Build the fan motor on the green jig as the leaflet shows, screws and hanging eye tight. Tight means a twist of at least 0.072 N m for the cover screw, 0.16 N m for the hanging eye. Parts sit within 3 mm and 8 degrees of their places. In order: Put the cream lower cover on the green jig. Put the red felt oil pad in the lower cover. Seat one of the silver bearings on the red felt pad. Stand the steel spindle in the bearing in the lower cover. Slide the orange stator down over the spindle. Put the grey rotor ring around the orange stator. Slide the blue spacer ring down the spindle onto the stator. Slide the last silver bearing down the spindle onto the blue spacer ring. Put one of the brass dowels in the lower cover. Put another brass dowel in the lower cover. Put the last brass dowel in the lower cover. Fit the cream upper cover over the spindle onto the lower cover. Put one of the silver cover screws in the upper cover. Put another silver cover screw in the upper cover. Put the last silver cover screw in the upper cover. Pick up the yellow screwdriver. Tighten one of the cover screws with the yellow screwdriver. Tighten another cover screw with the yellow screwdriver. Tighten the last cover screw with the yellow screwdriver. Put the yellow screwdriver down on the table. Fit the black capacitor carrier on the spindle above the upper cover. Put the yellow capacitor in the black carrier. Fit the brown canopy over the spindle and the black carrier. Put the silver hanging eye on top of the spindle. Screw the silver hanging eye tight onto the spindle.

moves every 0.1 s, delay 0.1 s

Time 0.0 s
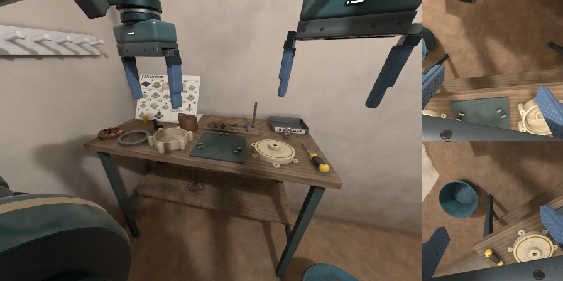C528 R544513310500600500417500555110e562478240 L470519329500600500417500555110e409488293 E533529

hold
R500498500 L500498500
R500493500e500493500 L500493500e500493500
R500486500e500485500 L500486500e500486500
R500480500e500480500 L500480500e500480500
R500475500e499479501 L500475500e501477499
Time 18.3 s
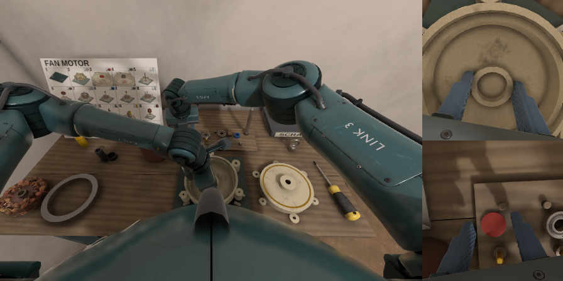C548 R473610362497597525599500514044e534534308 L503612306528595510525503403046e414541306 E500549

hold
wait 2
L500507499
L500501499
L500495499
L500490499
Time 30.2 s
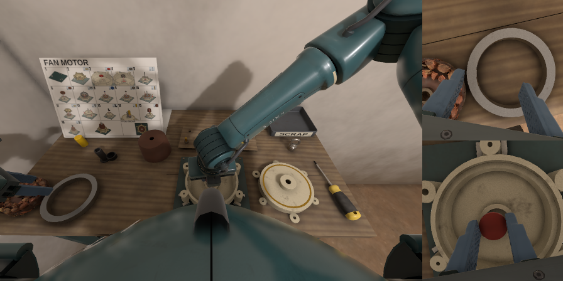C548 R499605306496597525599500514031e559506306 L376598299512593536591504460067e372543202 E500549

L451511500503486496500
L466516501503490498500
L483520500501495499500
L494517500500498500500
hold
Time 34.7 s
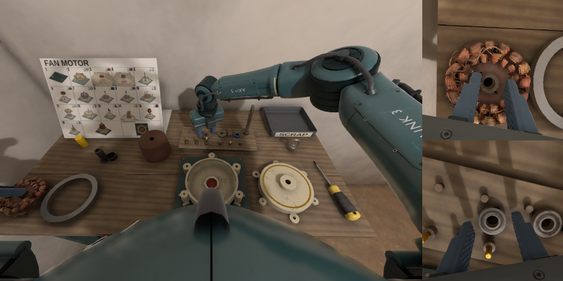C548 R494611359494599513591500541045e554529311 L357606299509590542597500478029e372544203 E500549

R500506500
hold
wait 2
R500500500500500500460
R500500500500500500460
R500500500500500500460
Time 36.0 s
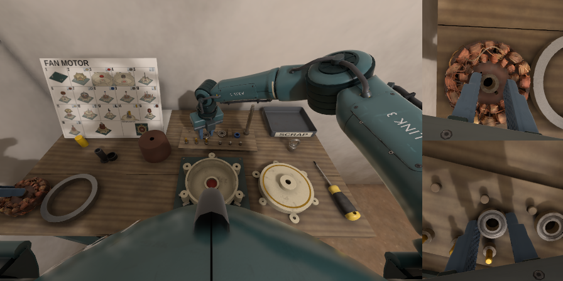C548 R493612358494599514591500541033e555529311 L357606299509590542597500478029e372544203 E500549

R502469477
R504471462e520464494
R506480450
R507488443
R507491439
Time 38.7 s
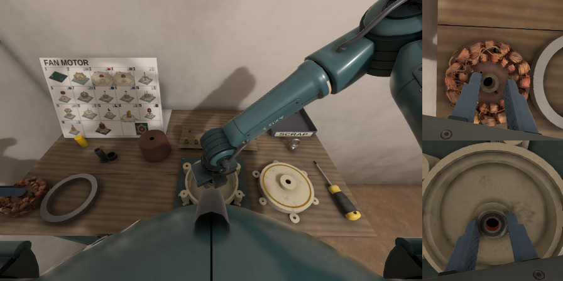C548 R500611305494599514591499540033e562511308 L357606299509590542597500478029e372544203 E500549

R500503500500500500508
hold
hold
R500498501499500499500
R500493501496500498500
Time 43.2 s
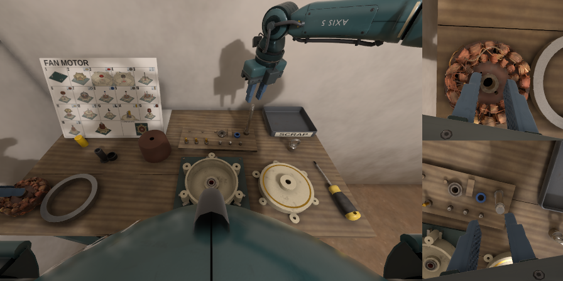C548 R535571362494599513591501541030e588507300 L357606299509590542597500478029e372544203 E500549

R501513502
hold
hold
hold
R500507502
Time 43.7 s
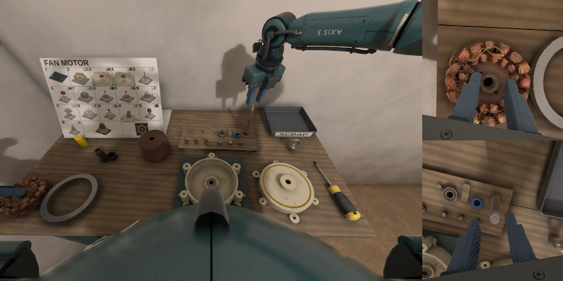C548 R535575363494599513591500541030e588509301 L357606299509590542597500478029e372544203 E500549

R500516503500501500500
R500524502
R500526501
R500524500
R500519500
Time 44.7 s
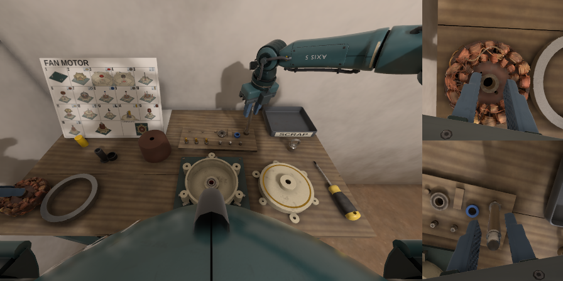C548 R535589364494599514592500540030e588516303 L357606299509590542597500478029e372544203 E500549

hold
hold
hold
R500498500
R500490500e499492498
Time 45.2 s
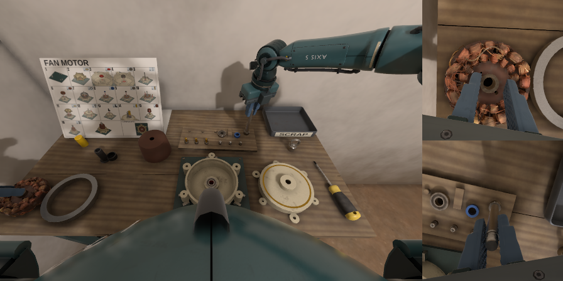C548 R535589364494599514592500540014e588516303 L357606299509590542597500478029e372544203 E500549

R498479498
R491468488
R484465475
R476473462
R470485452
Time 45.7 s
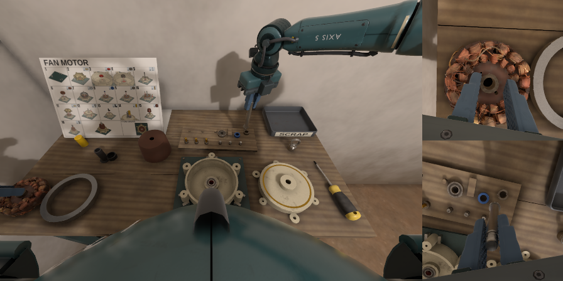C548 R531576357494599514592500540014e588508300 L357606299509590542597500478029e372544203 E500549

R467492448
R466493447e492480494
R466493446e486480496
R466493446e484481497
R466494446e480482498
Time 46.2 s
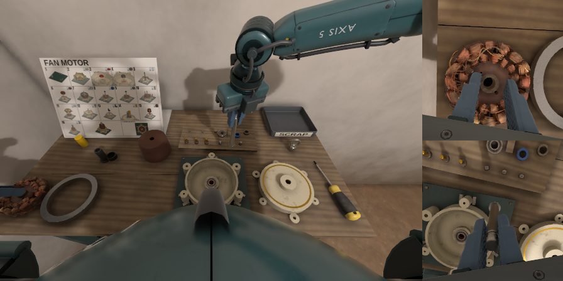C548 R514572329495599514592499540014e586498296 L357606299509590542597500478029e372544203 E500549

R468497449500500501500e476483498
R472509457
R479521467
R489526482
R496523493
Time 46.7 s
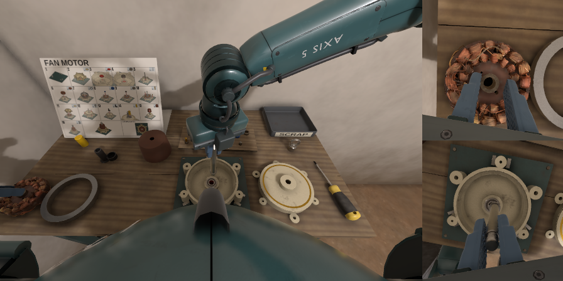C548 R500578306494599514592500540014e572492298 L357606299509590542597500478029e372544203 E500549

R499514499
hold
R500500500
hold
R500500500
R500505499
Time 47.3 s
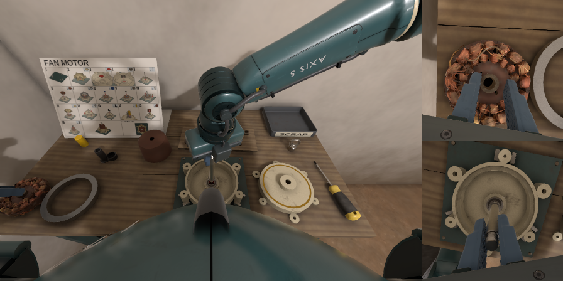C548 R500582306494599514592500540014e570494299 L357606299509590542597500478029e372544203 E500549

R500510498
R500511499
R500509500
R500509500
R500509500
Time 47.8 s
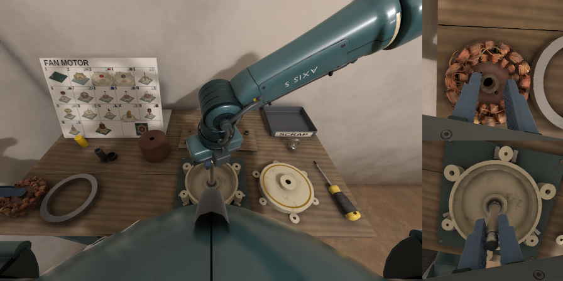C548 R500588305494599514592500540014e568496301 L357606299509590542597500478029e372544203 E500549

hold
R500502500
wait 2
L498504501
L497509502
L498511502
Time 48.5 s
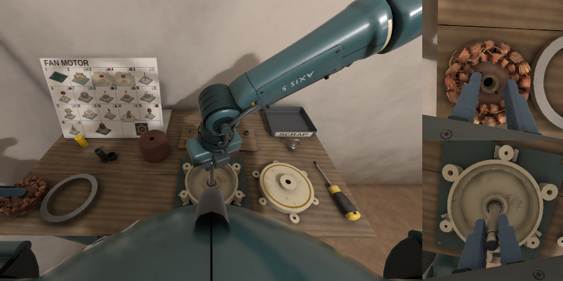C548 R500588305494599514592500540014e568497301 L357607299509590542597500478029e372544204 E500549

L499510501
L500506501
L500504500
hold
hold
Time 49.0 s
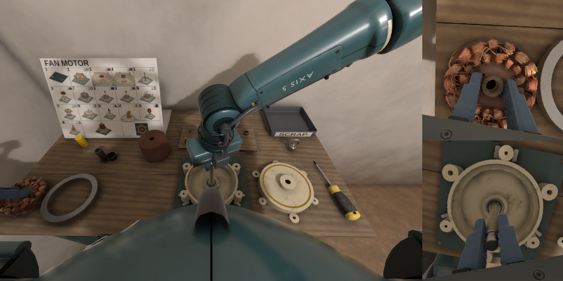C548 R500588306494599514592500540014e568497301 L357610299509590542597501477028e371544205 E500549

R500503500500500500524 L499502501500499500472
hold
hold
hold
hold
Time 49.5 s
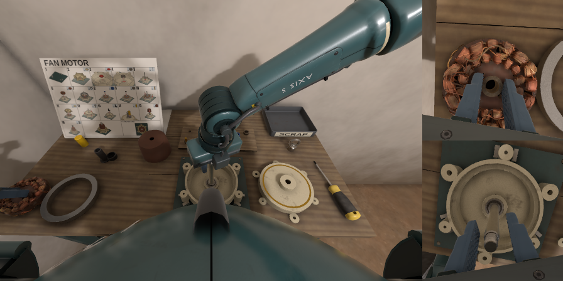C548 R500589305494599514592500540038e568497301 L357610299509590542598501478025e371544205 E500549

hold
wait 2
R499494500 L500496501
R499485500 L501486501e502503496
R500471501e508485490 L511472501500500500500e503502494
R503458501500499500500 L528459502e504499491
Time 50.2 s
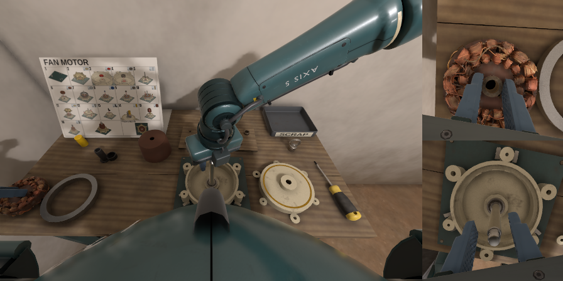C548 R500583305494599514592500540038e570494299 L359606299509591541598500478024e373544203 E500549

R505460508501497501500 L544457502e504497491
R509474518502494502500 L555466503e503499494
R514494530503490503500 L561475504e500497501
R519514540504486504500 L564478504e497496506
R522527546505484504500 L563477503500501500500e494497514
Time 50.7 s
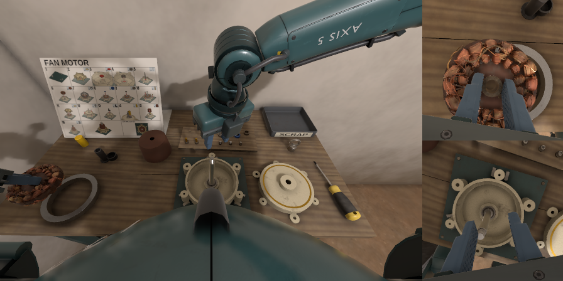C548 R504572315489598517586501550038e579492296 L383592300509591542598501478024e373543201 E500549

R523531548505483505500 L563477504e491497523
R522531548505483505500 L559477511e487494538
R523531549506483505500 L556477521500500500500
R523531548506483505500 L554478528
R523531548506482505500 L556478529
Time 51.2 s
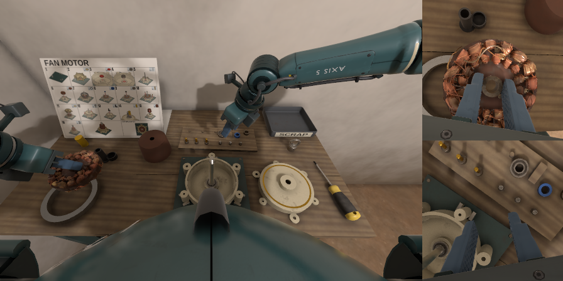C548 R516589343473594520565503576038e594514299 L418581308509591541597500478024e366537226 E500549

R521532544506483505500 L557480523501499501500
R518534539505486504500 L559481517
R513532529504489503500 L562481509e520473575
R507527515 L563481503e530472571
R502518504501498501500 L561481494e538471564
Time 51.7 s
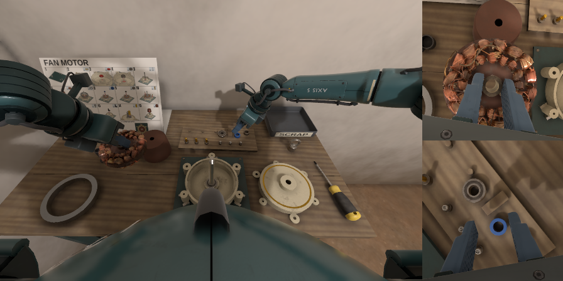C548 R524604360463591519546501589038e596529300 L447573315509591541598501478023e370526260 E500549

L561480487501500500500e544469559
L559479480e550467551
L556478477e555466542
L554478481501500500500e558469535
L558478491e563472530
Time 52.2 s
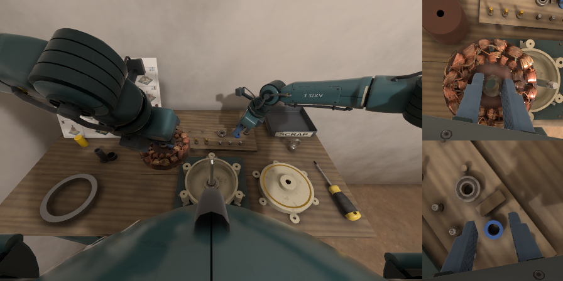C548 R524608361462591519546500589038e595532301 L478564306509591541598501478023e394510290 E500549

R500500500 L557485499e561480524
L548498503e551491518
L532510502e536500513
L516518501e520507509
L505516501e508507505
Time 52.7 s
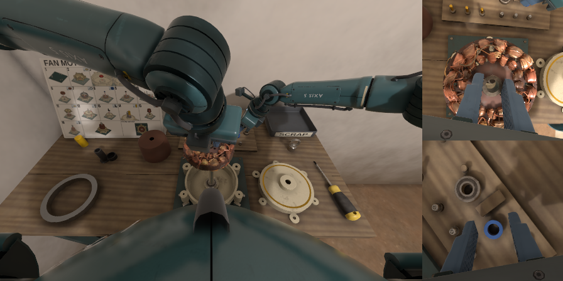C548 R524608361462591519546500589038e595532301 L502564305509591541598500478023e425503303 E500549

L500508501e502504502
hold
hold
L499497499501500500500
hold
hold
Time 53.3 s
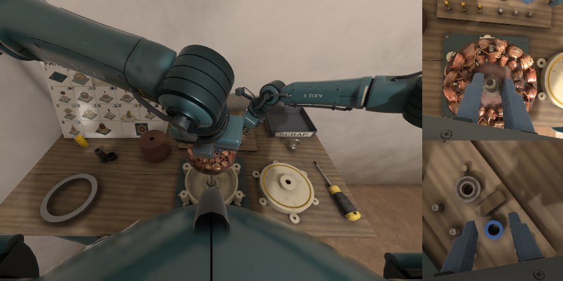C548 R524608361462591519546500589038e595532301 L502567305509591541598500478023e425505304 E500549

hold
L500501501501500499500
L500506501502500499500
L500510501
L501510500
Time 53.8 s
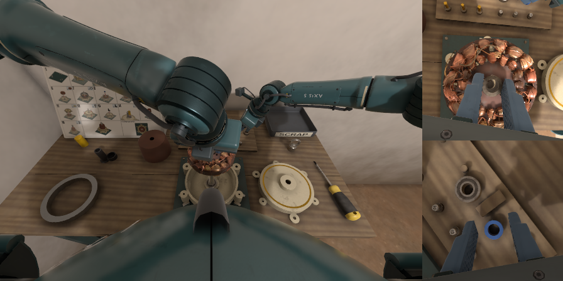C548 R524608361462591519546500589038e595532301 L502570306510590543598500478023e425506304 E500549

L500511499
L500510499
L500505499
hold
hold
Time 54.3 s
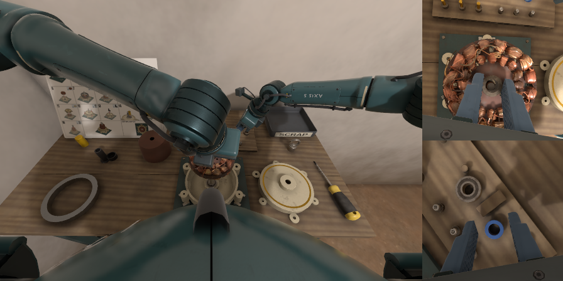C548 R524608361462591519546500589038e595532301 L502574306510589543598499478023e426508306 E500549

hold
L499498499
L499494499
L500493500
hold
hold
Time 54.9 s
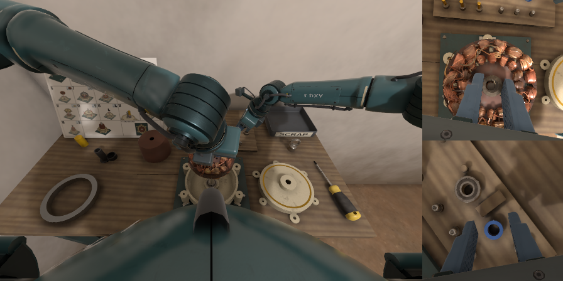C548 R524608361462591519546500589038e595532301 L502573306510590543598500478023e426508305 E500549

L500496499
hold
hold
hold
L500496499
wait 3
L500500499
L500502498501500499500
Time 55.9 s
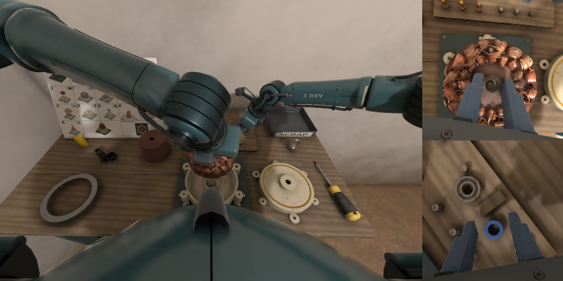C548 R524608361462591519546500589038e595532301 L502573306510590543598500478023e426508305 E500549

L500504498
L500503499501500500500e502500500
L500501500e501499500
Le501498499
L500497499
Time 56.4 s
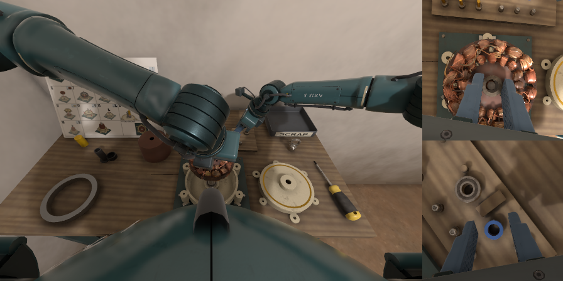C548 R524608361462591519546500589038e595532301 L502575305510589543598499478023e426509305 E500549

hold
L500498499
L500505499
L500513499
L501523500
L501531500e510517506
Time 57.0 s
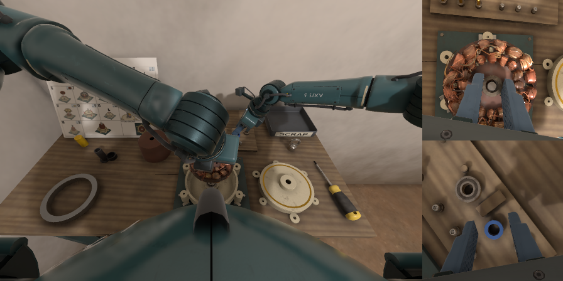C548 R524608361462591519546500589038e595532301 L502580305511589544598499478023e428512307 E500549

L500535500e510519506
L500534500e510520505
L500529500e507519504
L500524499e506516503
L500516499501500500500e505511502
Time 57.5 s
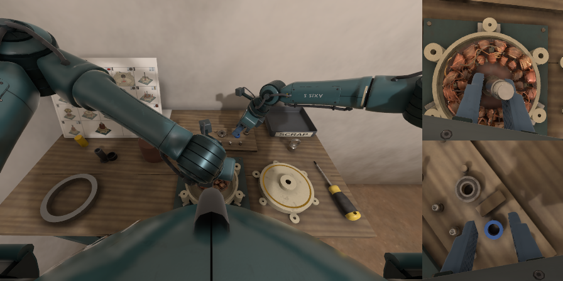C548 R524608361462591519546500589038e595532301 L503598306511590543597499478023e432523310 E500549

L500510499e505507501
L500503500e502504500
hold
hold
hold
